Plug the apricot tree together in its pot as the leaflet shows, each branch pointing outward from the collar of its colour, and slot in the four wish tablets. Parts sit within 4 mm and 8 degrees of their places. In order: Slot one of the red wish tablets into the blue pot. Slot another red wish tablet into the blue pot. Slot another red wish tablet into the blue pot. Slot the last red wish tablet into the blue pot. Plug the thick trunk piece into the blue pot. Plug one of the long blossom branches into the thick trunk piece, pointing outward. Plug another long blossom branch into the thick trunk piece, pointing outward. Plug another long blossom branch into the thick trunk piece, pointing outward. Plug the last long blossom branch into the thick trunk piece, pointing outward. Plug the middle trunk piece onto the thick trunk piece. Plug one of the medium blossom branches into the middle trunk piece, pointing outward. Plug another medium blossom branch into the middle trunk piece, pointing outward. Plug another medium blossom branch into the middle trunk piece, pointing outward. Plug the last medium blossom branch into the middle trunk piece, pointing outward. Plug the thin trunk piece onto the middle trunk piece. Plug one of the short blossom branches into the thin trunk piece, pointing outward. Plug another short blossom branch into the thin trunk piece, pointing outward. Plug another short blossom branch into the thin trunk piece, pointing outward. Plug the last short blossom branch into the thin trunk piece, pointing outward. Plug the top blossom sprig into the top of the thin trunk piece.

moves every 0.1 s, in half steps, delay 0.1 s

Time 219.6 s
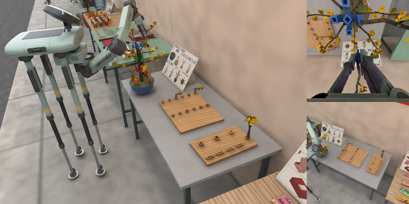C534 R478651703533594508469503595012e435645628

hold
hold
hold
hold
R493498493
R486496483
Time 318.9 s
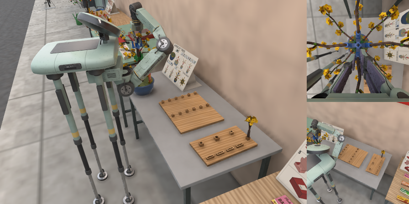C534 R464656683492598519595502531011e514643608

R500522500
hold
R500504500
hold
hold
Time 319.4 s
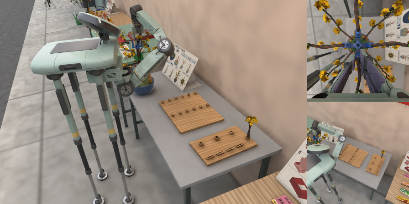C534 R464659683492598519595502531011e515644607

hold
R500502500500500500518
hold
hold
hold
hold
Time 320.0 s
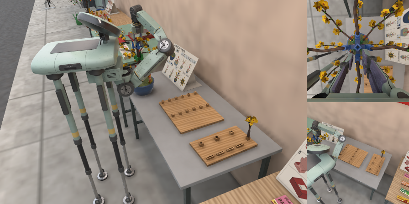C534 R464659683492598519595502531030e515644607

hold
R500494500
R499484501
R499472501
R499464501
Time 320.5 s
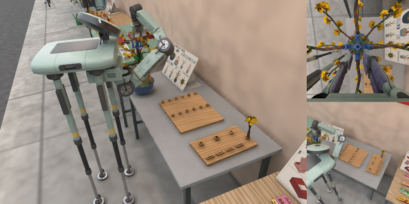C534 R464656683492598519595502531030e514643608

R508458500500500500503
R527456498501502501500
R555460489500504503500e506502489
R585472476499504504500e520516477
R606494463496504504500e531526463
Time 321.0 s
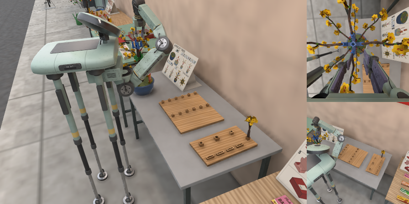C534 R474646681490598519596504529033e513642606

R612516448492504500500e530520437
R607536439489502497500e523510419
R602546432486502495500e514506411
R601552428484500496500e509506411
R597556427484500496500e502504415
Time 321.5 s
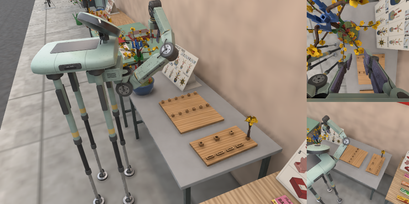C534 R502655665492599510596506527033e519646586

R595558422483500495500e498504417
R591556421483500495500e493504424
R588554421483500495500e492504431
R588554418484500493500e489504436
R588554415483500495500e487506439
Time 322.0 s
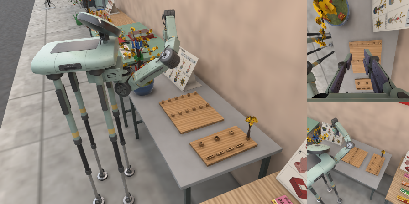C534 R526670644496600495596505526033e518647566

R587552417483500495500e487506448
R585554415483500495500e490508453
R585554413482500493500e491512455
R584554411484500493500e495518459
R582554413484500493500
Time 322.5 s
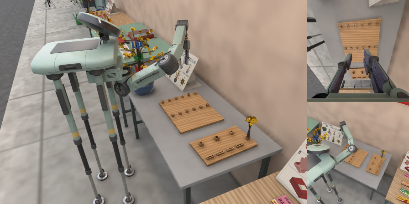C534 R548684622500598481597505525033e516650554

R582556410484498493500
R579554410483498495500
R579554410483498495500
R581554408484498493500
R578554411486498492500
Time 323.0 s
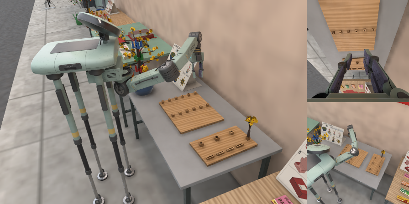C534 R568698598504595467597505526033e515657546

R578556408484498493500
R578556408484496493500
R578556408486496492500
R577556407486494492500
R577556407486494492500
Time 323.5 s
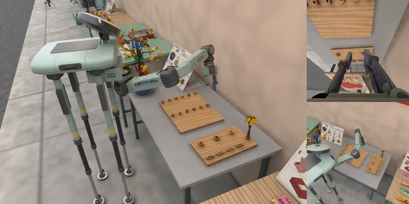C534 R588713574509589456596504528033e516664541

R575556409486494492500
R577556404484494490500
R572554406484492490500
R575554403484492490500
R572552403484492490500
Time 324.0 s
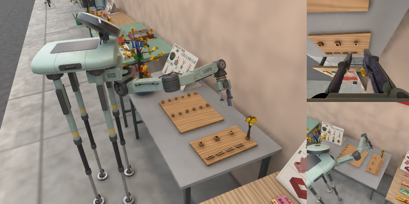C534 R607727549516582445595503532033e518672539

R571552404484492490500
R565550407487492490500
R558548414490494490500
R549540430491494492500
R533528457494496494500
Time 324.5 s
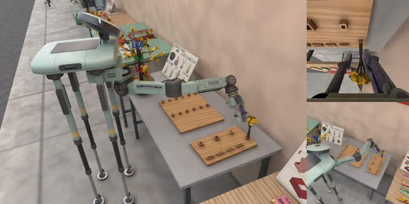C534 R622740525524574438593501537033e521682540

R518516479
R508506494
hold
hold
hold
hold
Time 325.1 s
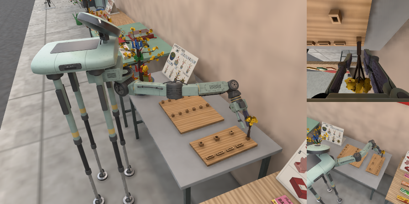C534 R624742523526573437593500538033e522684541

hold
R500500503
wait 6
R504508493499498499500
R507516487
R512530476499500499500
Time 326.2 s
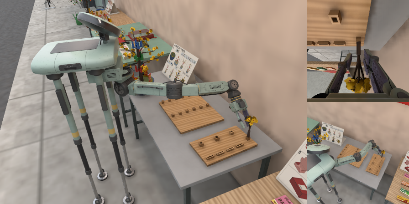C534 R625743522526573437592500538033e522685541

R515536473499500499500
R512532476
R508520483
hold
hold
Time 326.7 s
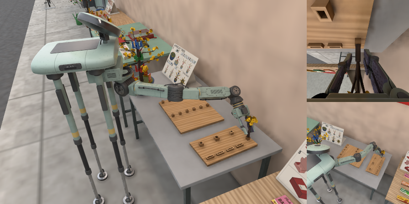C534 R628750516527572436592500538033e523690542

R500500500
R500500500500500500467
hold
hold
hold
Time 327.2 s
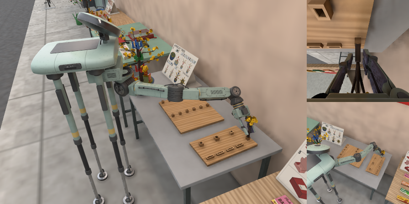C534 R628750517527572436592500538021e523690542

hold
hold
hold
hold
hold
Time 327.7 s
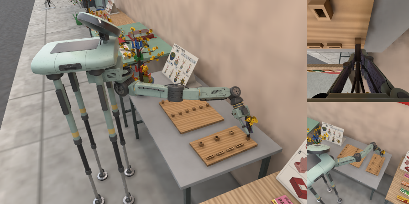C534 R628750517527572436592500538013e523690542

hold
R500490500
R500480500
R500466500
R497460503
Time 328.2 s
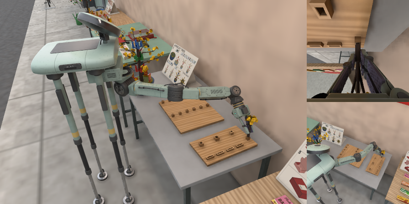C534 R628747517527572436592500538013e523688542

R486458514503506500500
R471460530506516503500
R448456556511528503500
R430454580514536503500
R418450593517542503500e497472503
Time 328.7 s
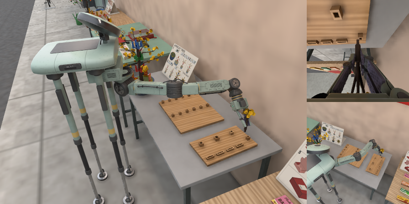C534 R620736525518576438597498526013e521679541

R412452596518546504500e500474508
R409456599518548504500
R411454600518548504500e500458517
R414454600518548504500e496452518
R412452602517548503500e490442519
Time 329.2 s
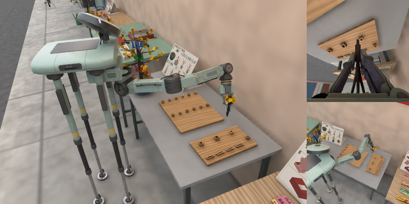C534 R598724549495585447599498487013e519670543

R414452603517548503500
R415450601517548503500
R418450601516546501500
R416448603516548501500e486464506
R416448603514546503500e482458507
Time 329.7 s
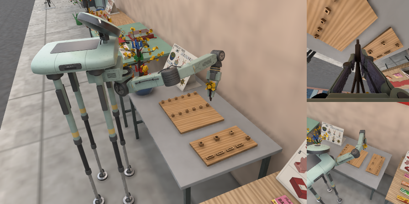C534 R576712575477591465586502449013e516660544

R415446601514546503500
R418444599513544501500
R419442600511544503500e489476503
R419438600509544503500e489474509
R421436596507542504500e489470514
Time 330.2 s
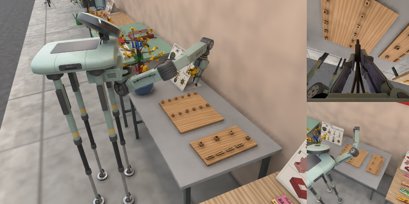C534 R555697600467593485561509421013e512651546

R419432594506540506500e496482516
R419432592504536507500e507496518
R419430592503534508500e517506525
R422430589502532510500e522508532
R421426590500532511500e527512541
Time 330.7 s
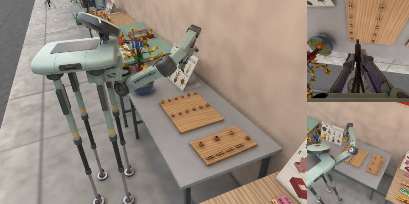C534 R535680624461592499532513406013e513649551

R419424589500532511500e520498548
R420426587500532514500e519496552
R421424590500530514500e521500559
R423428590500528514500e523506568
R422430589500528514500e521506573
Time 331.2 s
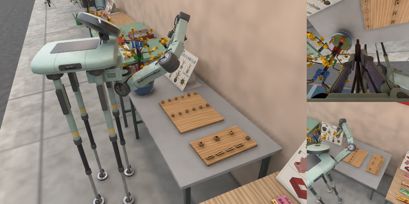C534 R514661646454588510504513401013e519649566

R419436589500530517500e518506573
R412440590499530518500e514504578
R406450590499528518500e511508578
R402462589499526518500e511514578
R394476586497528520500e512522579
